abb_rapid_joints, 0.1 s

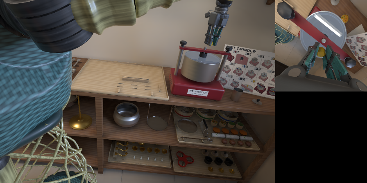R joints 114 36 53 74 116 76 -27, 905 -306 337, -1 0 -100, 83 -56 0, 23. Torso joints 788. Base. Camera -118 -574 581, 69 49 -54, 63 -77 10
MoveAbsJ [114.3,35.7,52.8,74.3,115.8,75.5,-26.9], vmax, fine, tool0;
g_MoveTo 22.5;
Set_torso [787.8];
Set_base [0.0,0.0,0.0];

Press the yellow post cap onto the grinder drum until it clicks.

MoveAbsJ [114.0,35.1,53.0,73.7,115.9,75.6,-26.8], vmax, fine, tool0;
g_MoveTo 0.2;
